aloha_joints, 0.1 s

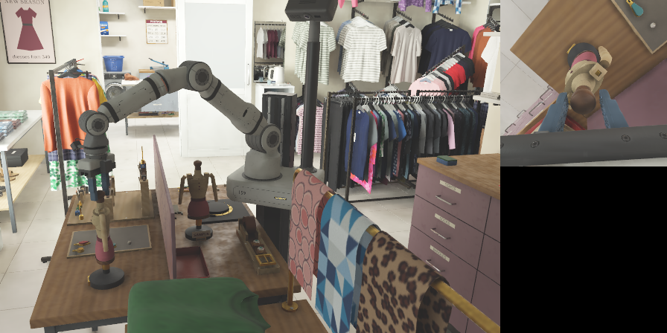R joints 30 46 69 0 65 -117, 638 -331 303, 0 0 -100, -100 5 0, 42. Torso joints 607. Base. Camera 1669 549 786, -90 -34 -29, -36 93 2
[0.522, 0.805, 1.202, 0.005, 1.136, -2.047, 0.38, 0.607, 0.000, 0.000, 0.000]

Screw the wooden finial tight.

[0.522, 0.805, 1.201, 0.005, 1.136, -2.047, 0.02, 0.608, 0.000, 0.000, 0.000]
